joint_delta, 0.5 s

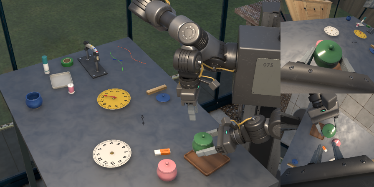R joints -21 136 45 121 -65 46 75, 406 -315 280, 2 14 -99, 100 -9 1, 32. L joints 97 -5 -100 95 -20 -4 -80, 425 -280 154, -2 -87 -50, -100 2 0, 73. Torso joints 632. Camera 1547 -267 1244, -78 -16 -61, -18 98 -3

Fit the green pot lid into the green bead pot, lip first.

R566465478512439537444500 L437509460597535454427490
